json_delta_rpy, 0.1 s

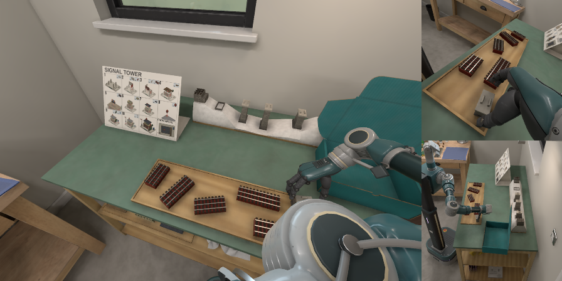R 90 -462 82, -22 26 -94, 75 66 1, 81, tips 15 -2 125, 24 95 126, 7 93 125, -10 40 66, -21 39 59. Base. Head -42 46. Camera 108 -60 607, 52 -46 -72, -67 -74 0

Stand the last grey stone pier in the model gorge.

{"arm": {"position": {"x": 0.1, "y": 0.7, "z": -11.9}, "grip": 0.79, "middle": {"middle_x": 0.0, "middle_y": -1.2, "middle_z": 0.0}}}
